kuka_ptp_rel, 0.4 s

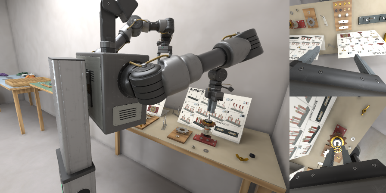R joints 113 20 -117 85 -72 23 4, 588 -200 205, 0 0 -100, -51 -86 0, 24. L joints 138 3 -144 58 -84 65 123, 591 227 453, 0 0 -100, 0 100 0, 110. Torso joints 774. Base. Camera -195 -588 488, 58 77 -27, 80 -59 5

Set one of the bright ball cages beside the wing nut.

R: PTP_REL {A1 -1.43, A2 7.44, A3 -4.16, A4 3.05, A5 3.55, A6 -3.70, A7 19.77}
R: GRIP(12.6)
L: PTP_REL {A1 0.01, A2 0.10, A3 0.18, A4 0.11, A5 -0.03, A6 -0.16, A7 0.09}
